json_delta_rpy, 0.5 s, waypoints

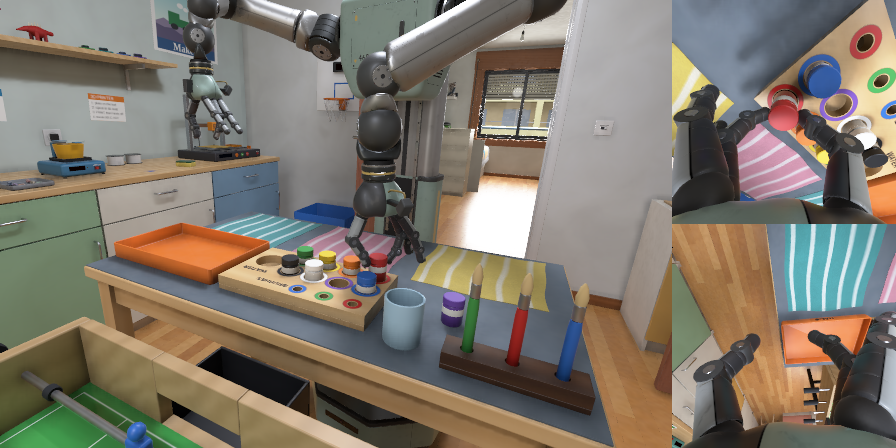R 479 -339 270, 1 1 -100, -15 99 1, 56, tips 0 -38 145, 23 99 132, 0 36 147, -23 99 132. L 528 244 70, -4 4 -100, 82 -57 -5, 28, tips 0 23 144, 23 -78 145, 0 -22 146, -23 -78 145. Base. Camera 1072 542 318, -77 -56 -29, -59 80 2

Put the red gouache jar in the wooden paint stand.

{"right": {"position": {"x": -0.2, "y": 0.7, "z": 0.4}, "rotation": {"roll": -0.2, "pitch": 0.3, "yaw": -0.9}, "grip": 0.45, "thumb": {"thumb_x": 0.0, "thumb_y": -0.6, "thumb_z": 0.0}, "index": {"index_x": 0.0, "index_y": 3.9, "index_z": -3.9}, "middle": {"middle_x": 0.0, "middle_y": 0.3, "middle_z": 0.0}, "ring": {"ring_x": 0.0, "ring_y": 3.9, "ring_z": -3.8}}, "left": {"position": {"x": 0.1, "y": -0.1, "z": -3.9}, "rotation": {"roll": -0.1, "pitch": 0.3, "yaw": 0.0}, "grip": 0.11, "thumb": {"thumb_x": 0.0, "thumb_y": -12.4, "thumb_z": -3.9}, "index": {"index_x": 0.0, "index_y": 0.4, "index_z": 0.2}, "middle": {"middle_x": 0.0, "middle_y": 17.6, "middle_z": -6.2}, "ring": {"ring_x": 0.0, "ring_y": 0.4, "ring_z": 0.2}}, "base": {"forward": 0.1, "left": -0.5, "turn_left": 0.0}}
